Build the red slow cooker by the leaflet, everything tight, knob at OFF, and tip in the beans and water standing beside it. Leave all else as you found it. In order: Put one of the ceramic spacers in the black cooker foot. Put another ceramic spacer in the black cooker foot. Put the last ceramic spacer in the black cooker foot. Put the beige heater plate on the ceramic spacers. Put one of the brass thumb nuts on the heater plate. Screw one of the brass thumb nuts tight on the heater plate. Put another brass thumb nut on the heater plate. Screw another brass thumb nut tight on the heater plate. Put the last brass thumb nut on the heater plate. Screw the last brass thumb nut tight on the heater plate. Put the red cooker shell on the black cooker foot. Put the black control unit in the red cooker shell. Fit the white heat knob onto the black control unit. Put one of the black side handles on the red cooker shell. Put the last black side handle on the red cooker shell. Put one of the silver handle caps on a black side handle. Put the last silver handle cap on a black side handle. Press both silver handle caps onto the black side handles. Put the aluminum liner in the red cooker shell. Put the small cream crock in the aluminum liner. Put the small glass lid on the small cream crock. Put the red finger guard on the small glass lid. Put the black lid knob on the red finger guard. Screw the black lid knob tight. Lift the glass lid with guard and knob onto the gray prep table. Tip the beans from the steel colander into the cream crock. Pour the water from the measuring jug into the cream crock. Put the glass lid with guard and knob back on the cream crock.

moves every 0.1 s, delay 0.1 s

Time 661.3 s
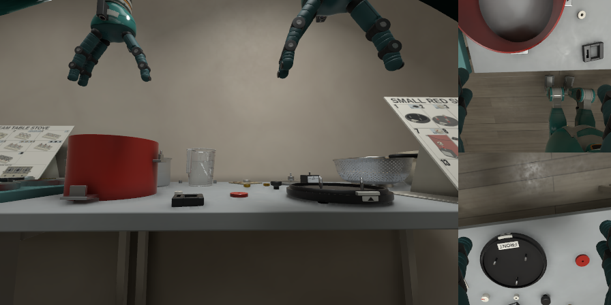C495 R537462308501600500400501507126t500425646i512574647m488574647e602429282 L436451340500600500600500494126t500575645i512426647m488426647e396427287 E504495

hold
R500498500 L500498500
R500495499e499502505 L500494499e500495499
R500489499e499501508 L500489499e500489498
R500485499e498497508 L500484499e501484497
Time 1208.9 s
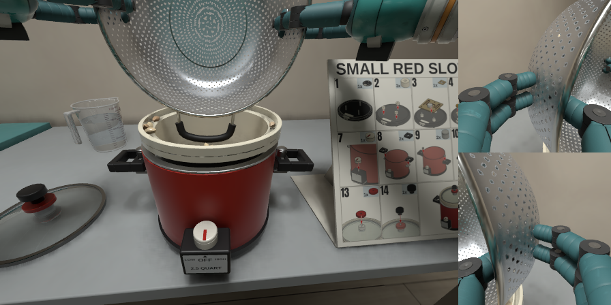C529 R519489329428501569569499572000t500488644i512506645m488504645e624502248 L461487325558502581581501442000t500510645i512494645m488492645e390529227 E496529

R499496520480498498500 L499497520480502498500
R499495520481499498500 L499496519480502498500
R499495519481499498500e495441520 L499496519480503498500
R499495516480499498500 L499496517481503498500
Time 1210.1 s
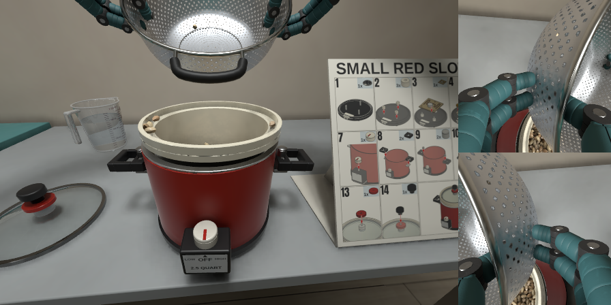C529 R518487346432562540573551546000t500488644i512505645m488504645e613457273 L460486343560561552580449468000t500510645i512493645m488493645e393496264 E496529

R500498497483499500500 L499498498484502497500
R501493488484499500500 L500493489483502497500
R502487479483500500500 L501488480482502497500
R502484474481500500500 L502485475482502496500
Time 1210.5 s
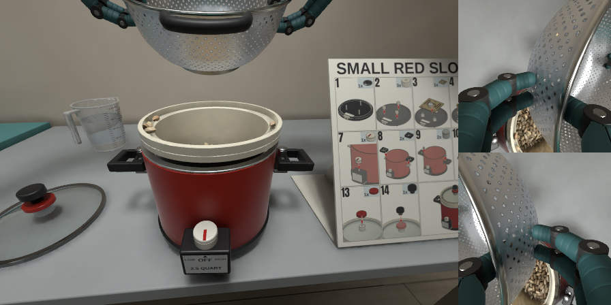C529 R518485343433570525574558534000t500488644i512505645m488504645e610455275 L460484340561570538579442480000t500510645i512493645m488493645e396491267 E496529

R502484473481500500500 L502486474481502496500t500472482i500520490m500518491
R501486474481501500500 L501486475480502496500
R501486475481501500500 L502487475481502497500e501487504
R501489479484500501500i500481490m500480489 L502490479484502497500e496486500
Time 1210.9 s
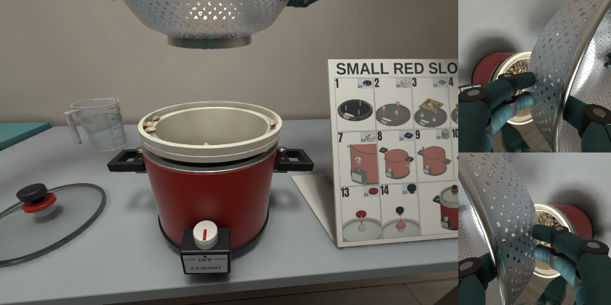C529 R519478330436577504576563513000t500488644i512505645m488505645e608450275 L461478327563576514577436499000t500510645i512493645m488493645e397482271 E496529

R501492484488500501500 L501492485488501497500e493487498
R500496491493500501500 L500496492493501497500e495493498
hold
hold
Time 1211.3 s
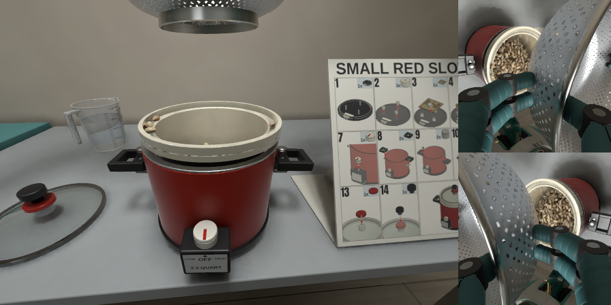C529 R519476325437577495577563506000t500488644i512505645m488505645e607449276 L462476323564577505576436506000t500510645i512493645m488493645e395478271 E496529

L500499500
hold
hold
hold
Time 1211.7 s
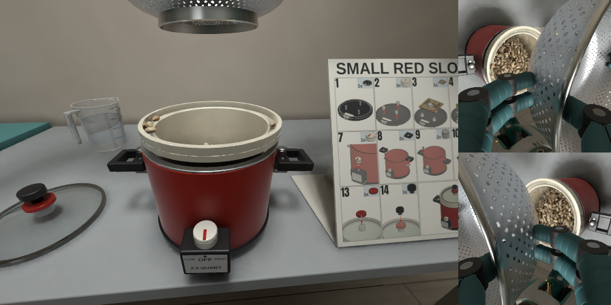C529 R519476325437577495577563506000t500488644i512505645m488505645e607449276 L462476323564577505577436505000t500510645i512493645m488493645e395478271 E496529

B501498500
B502494500
B504490500
B506487500
B507483500
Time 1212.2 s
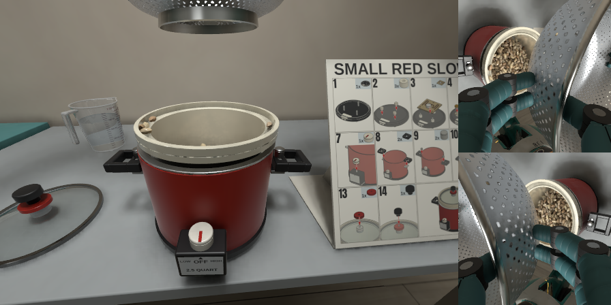C529 R519476325437577495577563506000t500488644i512505645m488505645e608449276 L462476323564577505576436505000t500510645i512493645m488493645e395478271 E496529

B508480500
B510477500
B511474500
B512472501
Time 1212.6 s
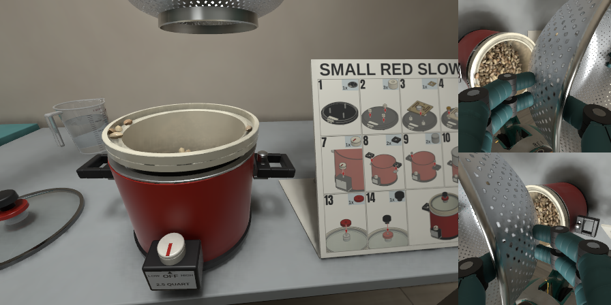C529 R519476325437577495577563506000t500488644i512505645m488505645e609449276 L462476323564577505576436505000t500510645i512493645m488493645e396478272 E496529

B513469501
B514467500
B514465500
B515464500
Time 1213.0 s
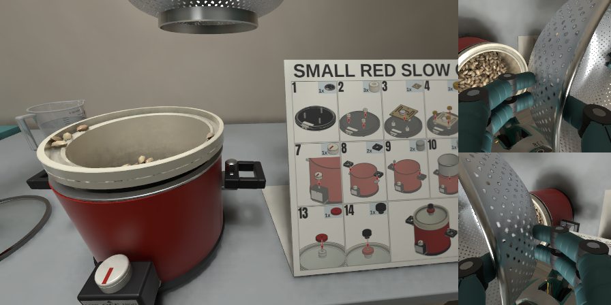C529 R519476325437577495577563506000t500488644i512505645m488505645e608449276 L462476323564577505576436505000t500510645i512493645m488493645e395478271 E496529

B516463500
B516462500
B516461501
B517461501
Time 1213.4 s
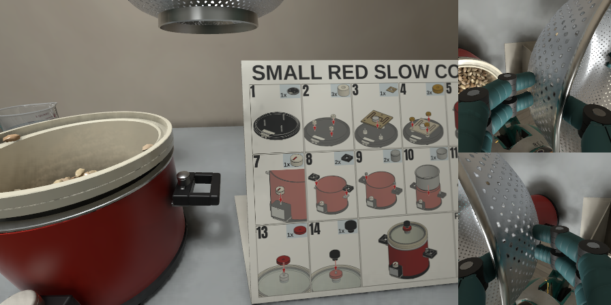C529 R519476325437577495577563506000t500488644i512505645m488505645e609449277 L462476323564577505577436505000t500510645i512493645m488493645e397478271 E496529

B517460500
B516461500
B516461500
B516462501
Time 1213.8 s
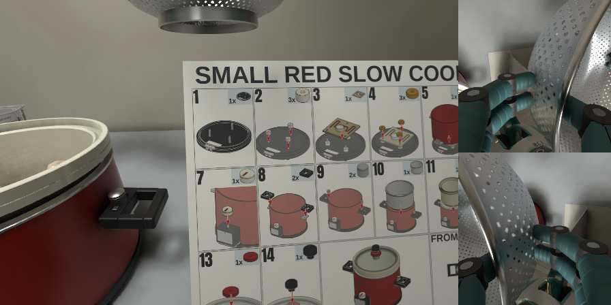C529 R519476325437577495577563506000t500488644i512505645m488505645e609449277 L462476323564577505577436505000t500510645i512493645m488493645e397478272 E496529

B515464500
B514466500
B514468500
B513470501
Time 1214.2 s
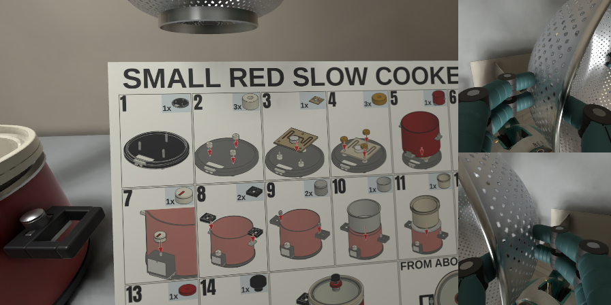C529 R519476325437577495577563506000t500488644i512505645m488505645e609449276 L462476323564577505577436505000t500510645i512493645m488493645e396478271 E496529

B512472500
B510475500
B509478500
B508481500
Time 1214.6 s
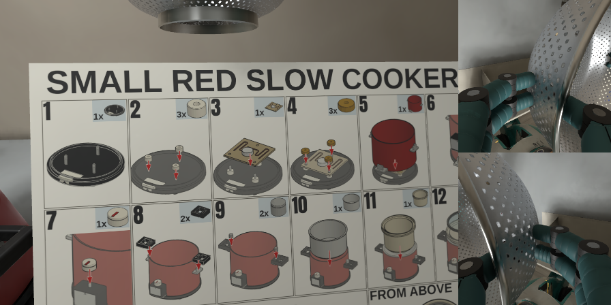C529 R519476325437577495577563506000t500488644i512505645m488505645e607449275 L462476323564577505577436505000t500510645i512493645m488493645e395478270 E496529

B507484500
B505487500
B504491500
B502494500
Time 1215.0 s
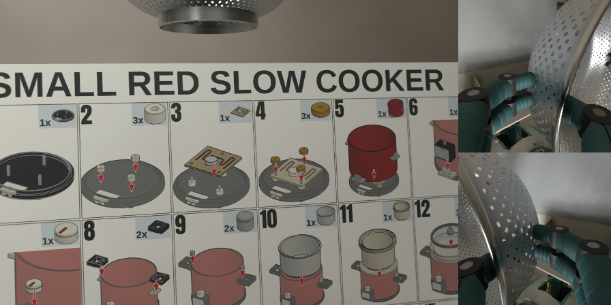C529 R519476325437577495577563506000t500488644i512505645m488505645e607449275 L462476323564577505577436505000t500510645i512493645m488493645e395478270 E496529

hold
hold
R500498499500500500500 L499498499500500500500
Le495494498
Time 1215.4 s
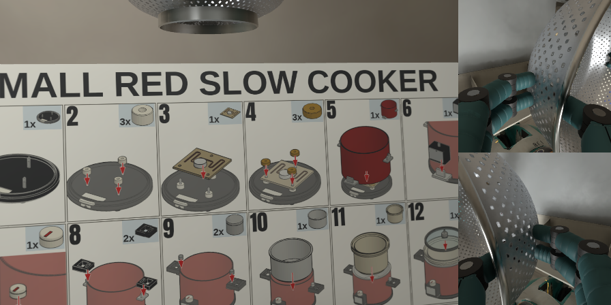C529 R519476325437577495577563506000t500488644i512505645m488505645e607449276 L462476323564577505577436505000t500510645i512493645m488493645e395478271 E496529

L500499500e488487493
Le484482490
Le485479489
L499500499e486479489
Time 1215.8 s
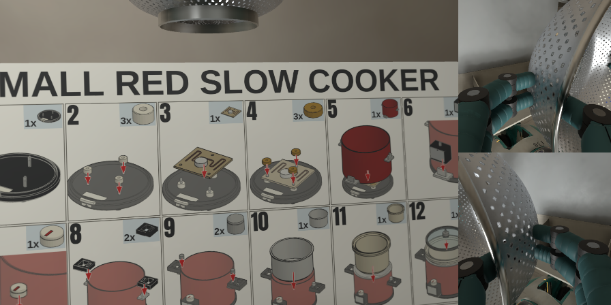C529 R519476325438578495578562506000t500488644i512505645m488505645e607448276 L462476323563578505578437505000t500510645i512493645m488494645e390470268 E496529

Le488478490
Le490478490
Le491478490
Le493482492
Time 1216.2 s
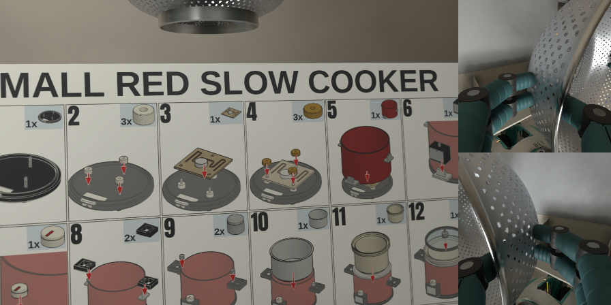C529 R519476325438578495578562506000t500488644i512505645m488505645e607448276 L462476323563578505578437505000t500510645i512493645m488494645e386460264 E496529

hold
hold
hold
hold
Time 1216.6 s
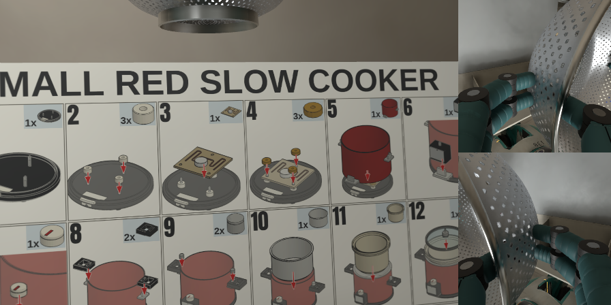C529 R519476325438578495578562506000t500488644i512505645m488505645e607448276 L462476323563578506578437505000t500510645i512493645m488494645e385457263 E496529

R497500508 L495500508
R493501517 L491500517
R488504526 L486503526
R485508532 L483506532
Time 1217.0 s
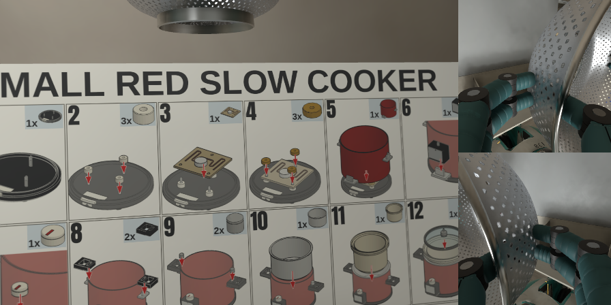C529 R518476328438578495578562506000t500488644i512505645m488505645e604449278 L460476326563578505578437505000t500510645i512493645m488494645e387457265 E496529

R485515534 L482513534
R486522533 L482520533
R490531528 L484528528500499498500
R494537521 L487534521i500520489m500517492
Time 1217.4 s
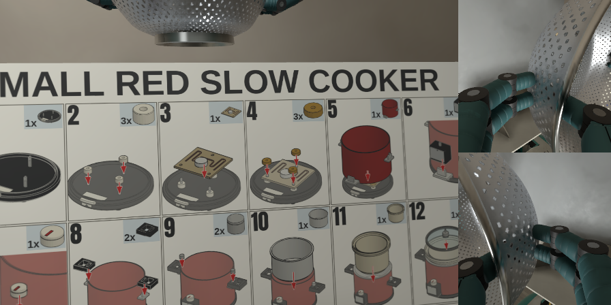C529 R510483343438578494578563506000t500488644i512505645m488504645e589454288 L453483341563578505578437505000t500510645i512493645m488494645e395461271 E496529

R498542514e493520505 L490539514
R501543508e499520502 L492541508
R504544503e504522500 L493543503
R506546501e506524499 L493545501
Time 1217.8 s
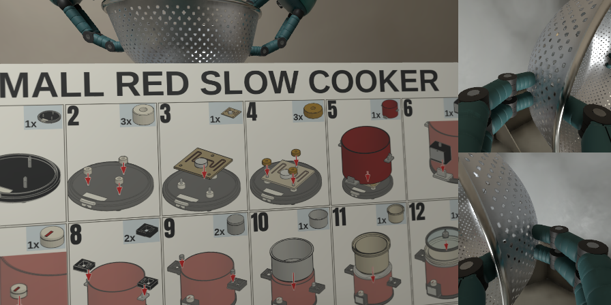C529 R508498348437578494577563506000t500488644i512504645m488504645e586460289 L450497346563578505577437506000t500510645i512493645m488493645e396467272 E496529

R507546501500500500500e505524499 L493544501
R508545501t500527484i500483491e504524498 L493543500
R509546500e504524497 L492543500
R510545500e503524497 L491543500
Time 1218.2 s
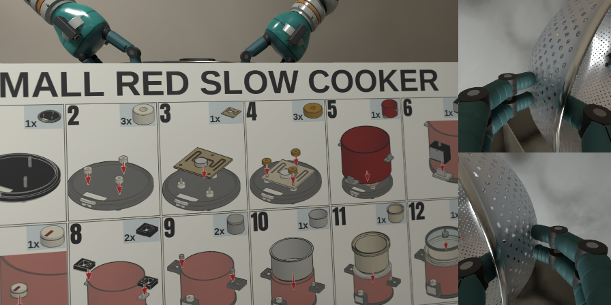C529 R508517349438578494578563507000t500488645i512504645m488503645e586470289 L450516346563578505577437505000t500510645i512494645m488494645e396476272 E496529

R510546501e501525497 L491544500
R511546501e499525497 L490545500500498498500
R511543501e499523496 L489541501t500472483i500519490m500519490
R512538501i500482490m500483490e498521496 L489536501
